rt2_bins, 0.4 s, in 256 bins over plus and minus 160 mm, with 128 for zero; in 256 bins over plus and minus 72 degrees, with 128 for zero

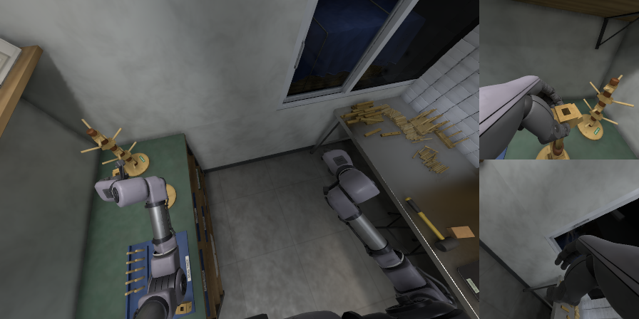R 418 -435 370, 19 -39 -90, 98 6 18, 43, tips 15 18 124, 23 76 125, 5 76 125, -11 40 66, -27 38 59. L 525 400 399, 65 13 -75, 17 -99 -3, 29, tips 16 -24 124, 22 -69 125, 5 -68 125, -12 -43 56, -28 -40 51. Base. Camera 221 -13 985, 43 -9 -90, -21 -98 0

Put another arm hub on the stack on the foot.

0 128 128 128 128 128 128 140 128 128 128 128 128 128 128 128 128 128 128 128 128 128 128 129 128 114 128 128 128 217 127 128 128 128 128 128 128 128 128 128 128 128 128 128 128 128 128 128
